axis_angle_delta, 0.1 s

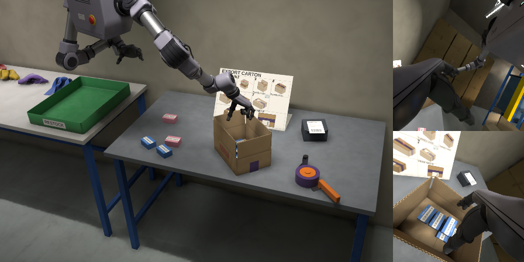R 260 -598 1015, -18 5 -98, 89 -42 -18, 95, tips 15 -8 124, 25 101 126, 5 102 125, -11 40 66, -27 38 59. L 111 15 1224, -75 -64 -18, -53 74 -42, 96, tips 15 12 123, 26 -104 125, 5 -107 125, -16 -107 121, -40 -102 103. Base. Camera -1081 -1682 2043, 59 61 -54, 69 -72 -7

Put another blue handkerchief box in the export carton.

right position: 0.0 0.0 0.0; rotation: -1.00 0.06 -0.07 0.1; gripper: 9.5; thumb: 0.0 0.0 0.0; index: 0.0 0.2 0.0; middle: 0.0 0.1 0.0; ring: 0.0 0.0 -0.1; little: 0.0 0.0 0.0
left position: 0.0 0.0 0.0; rotation: 0.41 -0.40 0.82 0.1; thumb: 0.0 0.0 0.0; index: 0.0 -0.2 -0.1; middle: 0.0 0.0 0.0; ring: 0.0 0.1 0.1; little: 0.0 0.0 0.0
base: 0.0 3.7 0.0
